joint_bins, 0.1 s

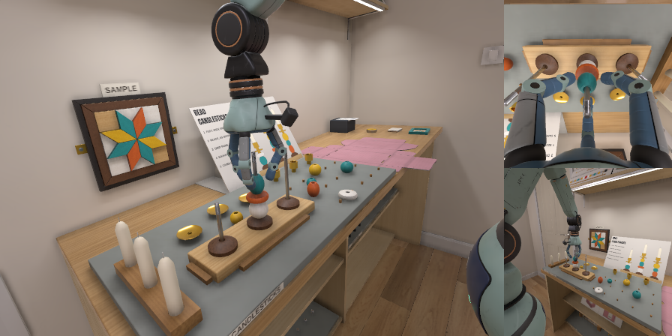R joints -13 20 116 -2 37 -46, 407 100 945, -1 1 -100, 50 87 0, 44, tips 0 -30 147, 26 15 146, -26 15 147. Torso joints 287. Base. Camera 87 421 1109, 68 -67 -31, -72 -69 -9

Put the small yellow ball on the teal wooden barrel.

128 123 122 129 139 143 63 128 132 127 125 126 126 132 126 126 128 128 128 128
